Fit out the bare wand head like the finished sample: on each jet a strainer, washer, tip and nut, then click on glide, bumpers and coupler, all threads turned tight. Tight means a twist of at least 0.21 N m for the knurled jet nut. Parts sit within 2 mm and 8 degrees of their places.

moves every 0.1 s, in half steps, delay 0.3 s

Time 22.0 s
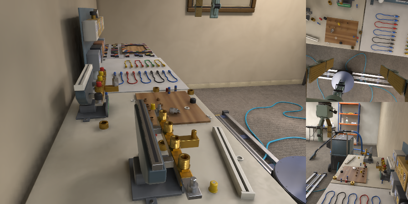C523 R566505514500600500485500599176e656346501

hold
B500504500
B500516500
B500531500
B500545500
B500553500
B500555500
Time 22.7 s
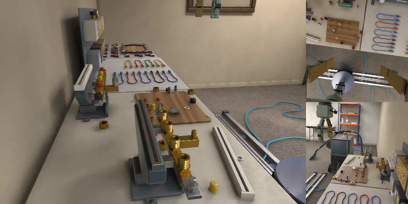C523 R567505511500600499485501599176e657346499

B500551500
B500542500
B500529500
B500513500
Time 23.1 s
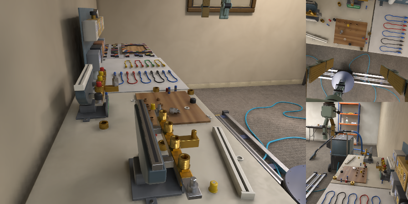C523 R570505489500600500485500599176e660346478

hold
hold
hold
hold
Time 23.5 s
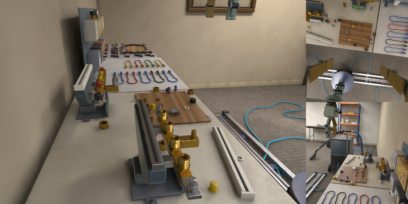C523 R571505478500600501485499599176e662346465

hold
R490510508500500500460
R478524516500500500460
R466548525500500500460
R458568532500500500460
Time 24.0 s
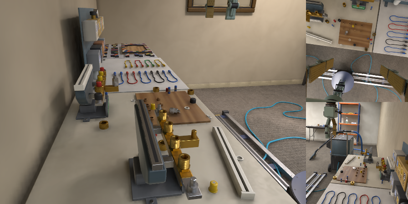C523 R571505479500600500485500599176e662346466

R453582535500500500460
R449588536500500502460
R451590536502500502460
R451590538501500504460
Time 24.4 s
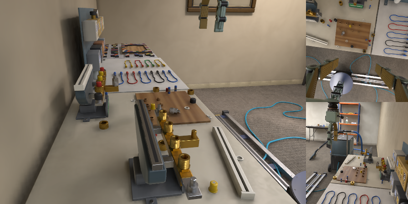C523 R564516485501600500485500599140e653352469

R449590538501500504460
R449590538501500504460
R451590538503498505460
R451590538503498505463
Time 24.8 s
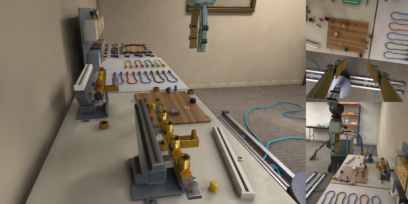C523 R554535493502600499485501599082e637366475

R451588536
R454586533
R463574527
R473558521
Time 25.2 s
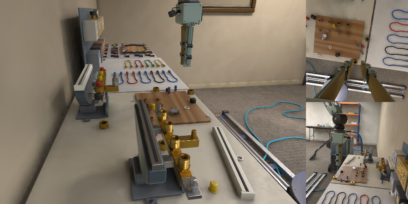C523 R543553501502600499484501599025e624382481

R483538511
R492526507
R498512502
R500508500
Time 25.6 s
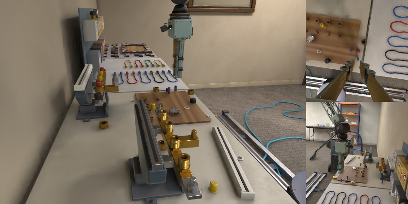C523 R536568506501600500484501599024e615397486

hold
R500500500
hold
hold
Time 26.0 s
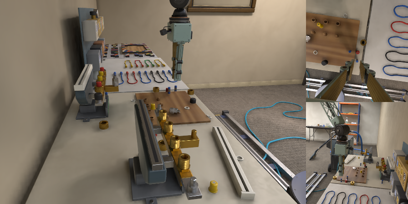C523 R536570506500600500484500599024e613399487

R498518502
R498536502
R498548502
R498540502
R500528500
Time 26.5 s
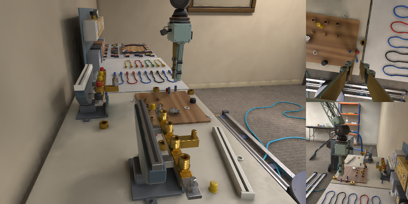C523 R536571506500600500484500599024e613400487

R500518500
R500506500
hold
hold
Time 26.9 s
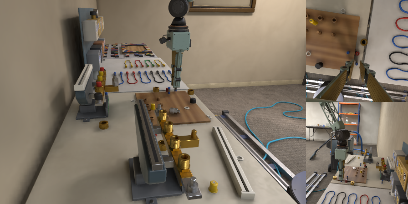C523 R535580507500600500484500599024e610406488

hold
R500500500500500500486
hold
hold
hold
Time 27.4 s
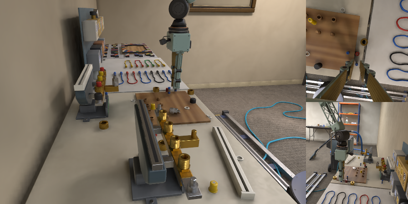C523 R535581507500600500484500599024e609406488

R500488498500500500497
R500466498
R498442483
R491430457
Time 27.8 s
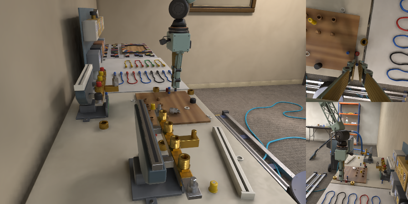C523 R535581507500600500484500599011e609406488

R486438425
R482450404
R482466394
R481474389
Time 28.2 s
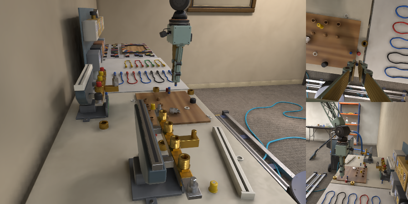C523 R535571503499600500484500599010e613399484

R479478389
R479480389
R479480389
R479480389
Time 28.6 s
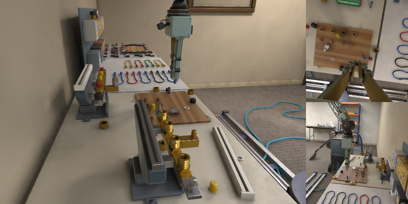C523 R531562481500600501485499599010e613394470

R479480389
R479478389
R479478389
R482480387
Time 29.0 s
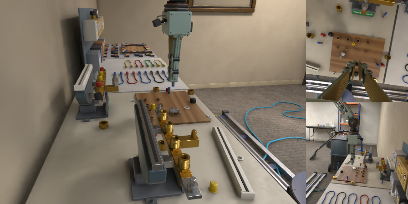C523 R526558458500600501484499599010e613393455

R482480387
R479480389
R479480391
R479480389
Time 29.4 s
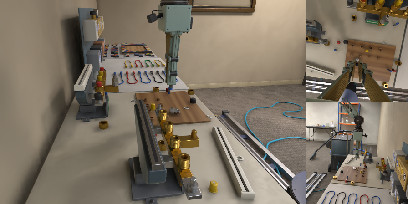C523 R522553435500600501485499599010e613394441

R480480387
R479480389
R480484395
R484486406
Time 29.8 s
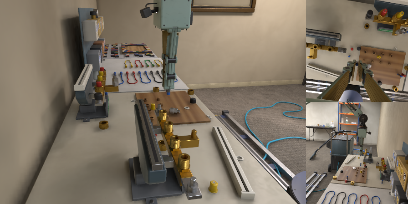C523 R518549412500600501485499599010e613397428

R486490423
R489494446
R493502468
R497506485
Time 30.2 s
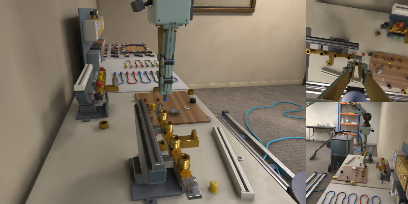C523 R514545390501600501484499599010e612402415

R499506494
R499504496
R498502498
hold
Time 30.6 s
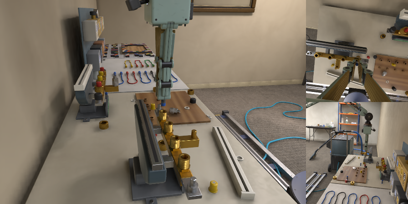C523 R512545382500600501484499599010e612405411

hold
hold
hold
R500508502
R499516504
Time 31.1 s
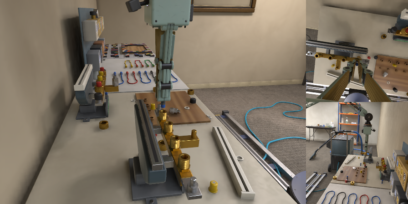C523 R512546381500600500484500599010e612405411

R500518502
R500512500
R502510500
R500512500
R500516500
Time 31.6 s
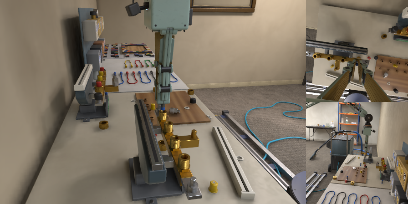C523 R512548382500600500484500599010e611406411

R500522500
R502522500
R500518498
R500510500
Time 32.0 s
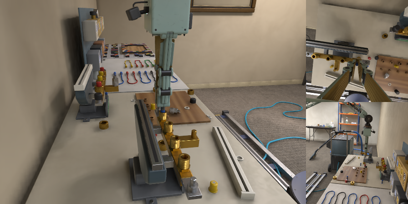C523 R512550381500600500484500599010e610407411

R500504500
hold
hold
R500504500500502500513
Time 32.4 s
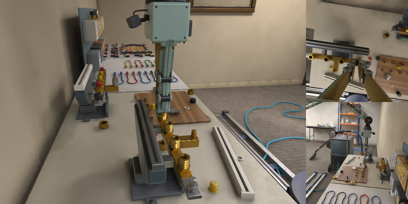C523 R512554381500600500484500599010e610409410

hold
hold
hold
hold
hold
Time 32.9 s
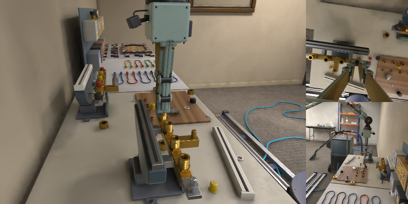C523 R512554381500600500485500599020e610409410

R502490502
R504472509
R510468529500498500500
R520482560500494500500
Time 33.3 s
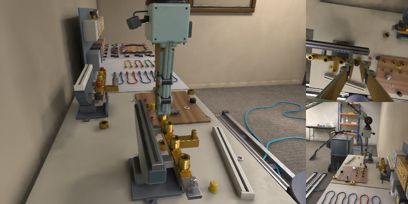C523 R512554381500600500485500599024e609409410

R526514579500490498500
R529538582498488498500
R524564567500488498500
R517580545500490498500
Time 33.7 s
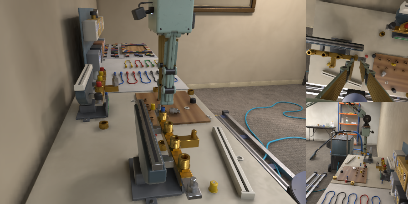C523 R515550390499600500483500598024e612403414

R507580522502492500500
R502572509502494500500
R502548502502496500500
R500530500
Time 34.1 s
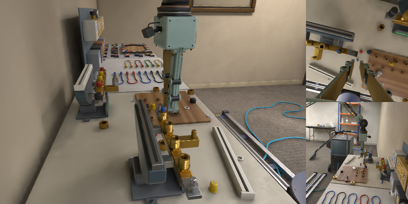C523 R520564402500600499475501597024e610404422

R498518500
R500508498
R500506498
hold
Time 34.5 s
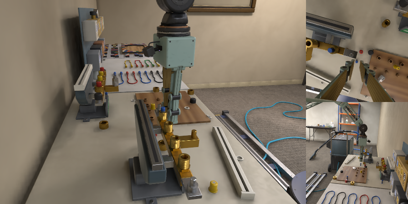C523 R520573403501600500472500596024e606410421

hold
hold
R502518500
R502534500
R500538500
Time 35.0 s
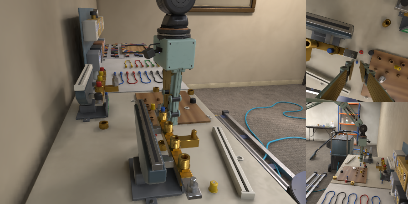C523 R520574402500600500472500596024e606411421

R498522500
hold
R500502500
hold
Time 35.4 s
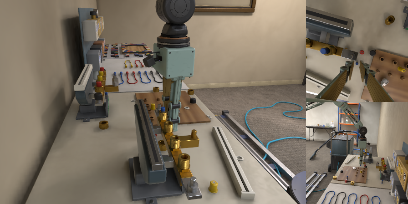C523 R520580402501600500472500596024e604415421

hold
R500500500500500500486
hold
hold
hold
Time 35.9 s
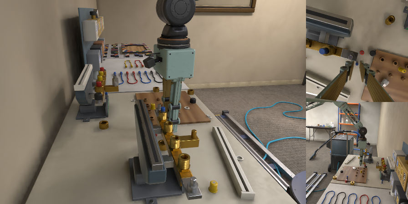C523 R520581402500600500472500596024e604415421

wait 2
R500498500
R500478500
R500454500
R500424500500502500500
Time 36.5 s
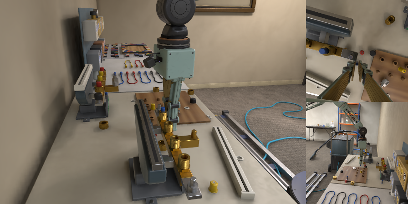C523 R520580402500600500472500596011e604415421

R500408500500504500500
R501398496500504498500
R498392489500506498500
R496398472500508498500
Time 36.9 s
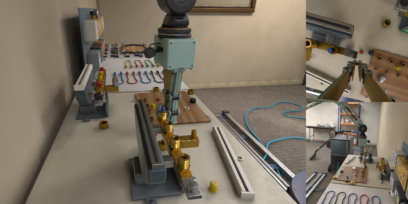C523 R520572402500600500473500596011e607409421

R494406452500508498500
R492432426500506498500
R488458405500506498500
R486484395500508498500
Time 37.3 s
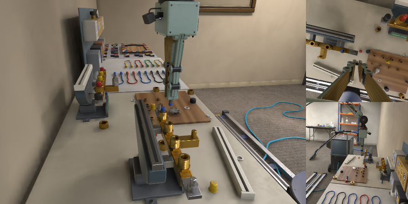C523 R519550400499600500477500597011e614397421

R485500392
R489516403498504500500
R491526420498504500500
R494528452
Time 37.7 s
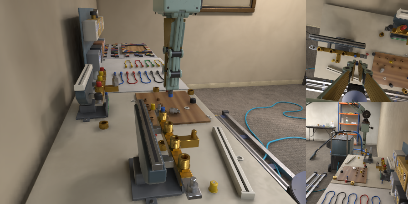C523 R517539382500600500482500598011e616397412

R497528477
R499522494
R498516498
R500510500
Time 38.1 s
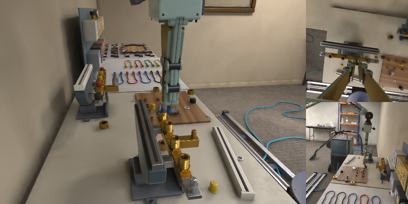C523 R515543366501600501485499599011e614406402

R500504500
R500502500
hold
hold
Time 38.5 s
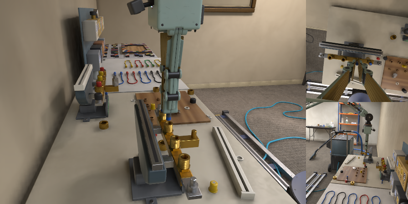C523 R515546365501600500485500599011e613408402

hold
R500502500
R500506500
R500508500
R500510500
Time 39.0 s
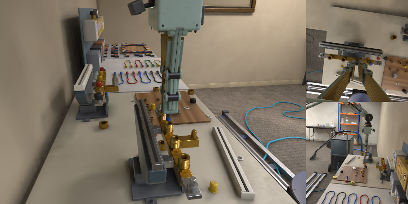C523 R515547365500600500485500599011e613408402

R500508500
R500510500
R500516500
R500520500
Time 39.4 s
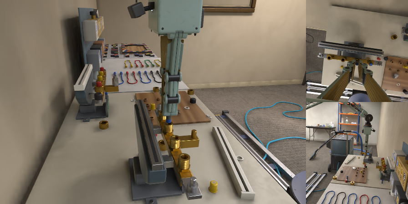C523 R515548365501600500485500599011e613409402

R500522500
R500518498
hold
R500504500
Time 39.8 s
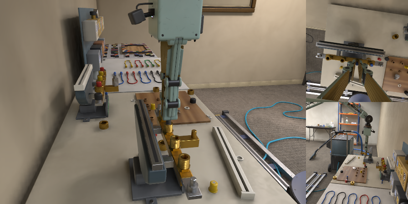C523 R515551365501600500485500599011e612410401

hold
hold
R500502500500500500513
hold
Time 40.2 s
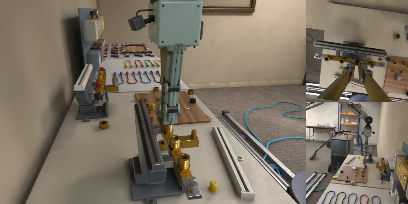C523 R515554365500600500485500599011e611412401

hold
hold
R500496500
R500476500
R501456506
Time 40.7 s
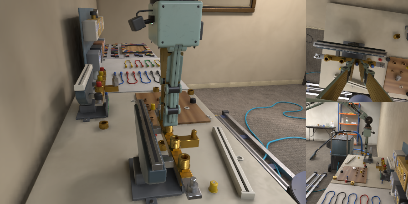C523 R515554365500600500485500599025e611412401

R503444533500502500500
R504450564
R506474592500502500500
R508498604500502500500
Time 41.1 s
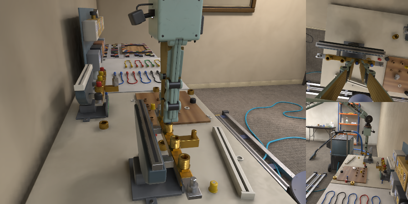C523 R515550365500600500485500599024e612409402

R510518611500504498500
R509522610
R509524608502504498500
R509526608502504498500
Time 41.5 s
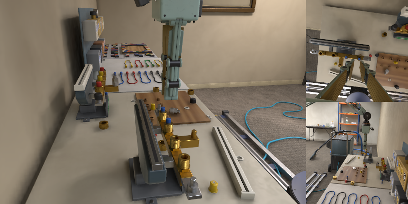C523 R517544382499600500486500599024e615399412

R508524610
R508524610502504500500
R509524608
R511524609502504500500
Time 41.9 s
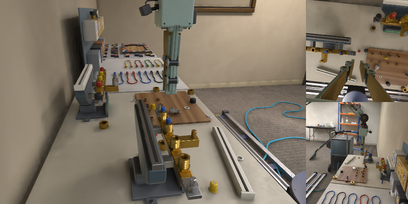C523 R519549405500600499489501599024e613396425

R511524609502504498500
R509524608502504498500
R509524608502504498500
R508526610502504500500
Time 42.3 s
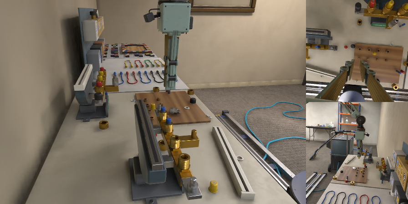C523 R521554428500600499491501600024e612395438

R509524608502504500500
R509524608
R509524608502504500500
R509526608
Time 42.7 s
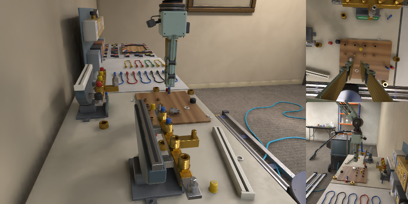C523 R522559451500600499494501600024e611396452

R509526606
R508528602504502499500
R507526588
R506524567502502500500
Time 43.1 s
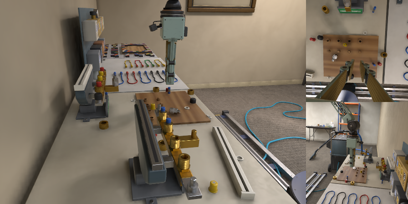C523 R525564474500600499497501600024e610399466

R506522540
R502518519
R501514506
R500506502
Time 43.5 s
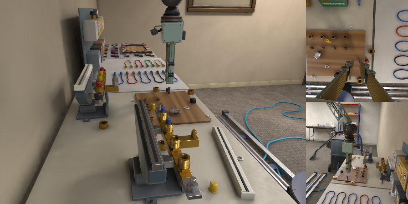C523 R526570492500600499498501600024e609403478

R500504500
hold
hold
hold
